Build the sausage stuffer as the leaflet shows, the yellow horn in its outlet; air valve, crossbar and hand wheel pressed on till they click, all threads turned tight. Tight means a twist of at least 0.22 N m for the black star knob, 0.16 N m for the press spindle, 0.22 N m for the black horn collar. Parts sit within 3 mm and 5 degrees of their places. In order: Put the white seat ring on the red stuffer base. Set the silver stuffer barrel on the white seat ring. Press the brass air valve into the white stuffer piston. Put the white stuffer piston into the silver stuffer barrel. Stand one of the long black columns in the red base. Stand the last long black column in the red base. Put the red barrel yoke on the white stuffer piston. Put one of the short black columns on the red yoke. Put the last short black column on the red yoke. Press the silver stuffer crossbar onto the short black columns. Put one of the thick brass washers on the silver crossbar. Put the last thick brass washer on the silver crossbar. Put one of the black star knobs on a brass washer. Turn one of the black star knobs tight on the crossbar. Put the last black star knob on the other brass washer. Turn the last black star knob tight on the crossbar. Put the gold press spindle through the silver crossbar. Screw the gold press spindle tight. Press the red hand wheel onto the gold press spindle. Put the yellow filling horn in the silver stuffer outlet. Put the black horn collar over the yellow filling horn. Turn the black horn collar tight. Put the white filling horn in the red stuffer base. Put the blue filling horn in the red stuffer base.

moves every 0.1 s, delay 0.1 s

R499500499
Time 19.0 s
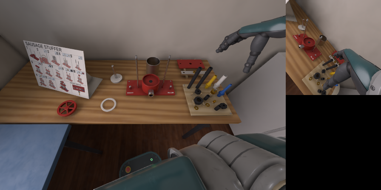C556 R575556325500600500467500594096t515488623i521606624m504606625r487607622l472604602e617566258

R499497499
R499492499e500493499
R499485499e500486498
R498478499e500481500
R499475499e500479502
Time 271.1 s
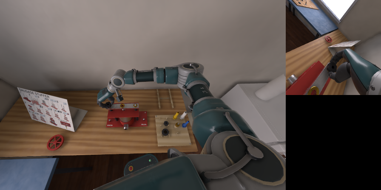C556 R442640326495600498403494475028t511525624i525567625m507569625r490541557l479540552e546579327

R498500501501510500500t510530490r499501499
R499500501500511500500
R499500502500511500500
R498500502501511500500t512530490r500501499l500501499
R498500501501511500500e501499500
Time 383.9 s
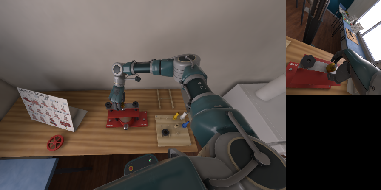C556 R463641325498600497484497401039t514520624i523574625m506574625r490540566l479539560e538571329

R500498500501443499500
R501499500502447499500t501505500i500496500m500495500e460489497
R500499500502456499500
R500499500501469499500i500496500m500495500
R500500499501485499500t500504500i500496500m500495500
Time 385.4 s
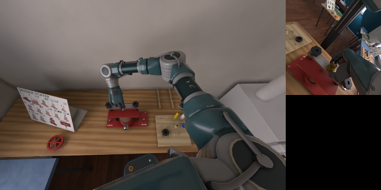C556 R463641326500600498507498400022t514528624i524564625m506564625r490540563l480539557e534569330

R499501498500549501500r500500497l500500498
R499502498500549500500r500500497l500500498e545499495
R499502498500546500500l500500498
R499502498500538500500r500501497l500501498
R499502498500526501500e521494496
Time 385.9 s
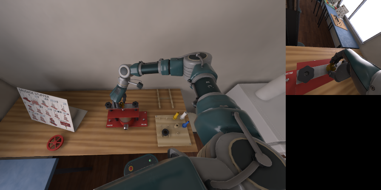C556 R462641326499600498427497432021t515528624i524564625m507564625r491540559l479540553e555568328

R499502498500512501500
R499502498500503500500r499501499l500501499
hold
hold
R499502498501504500500r500501499l500501499
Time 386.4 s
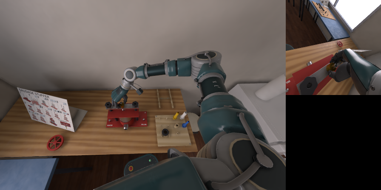C556 R462641326498600497416497446021t515528624i524564625m507564625r490542557l479541552e557566328

R499502498501509500500
R499502498501511500500
R499502498501512499500
R499502499501519499500
R499502500501527499500
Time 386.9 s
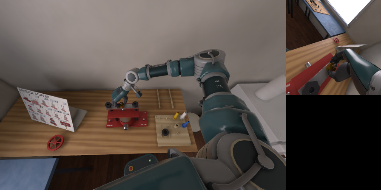C556 R462641326498600498407498463022t515527624i524564625m507564625r490542556l478542551e560563327

R499503500501529500500
R499502499501527500500
R499503499500528500500e511512495
R499503499500530500500
R499503499501532499500t504533487r500501500
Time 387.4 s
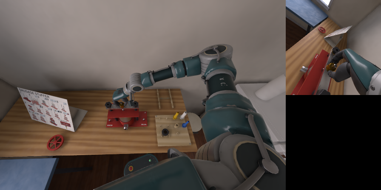C556 R462641326498600498401498510022t515527624i524563625m507563625r490542556l478542551e563562326

R499503499501532499500
R499502499501532500500
R499502499501532500500
R498502499501532499500e484519500
R498502499501532499500
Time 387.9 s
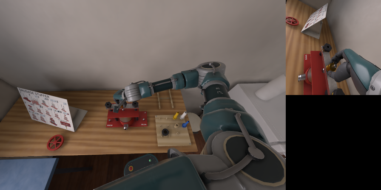C556 R463641327497600498423499564021t515527624i524563625m507563625r490543556l478542551e564576323

R498502499501532499500
R499502499501532499500
R499501499501532499500e472517499
R499501499501532499500
R499501499501532499500
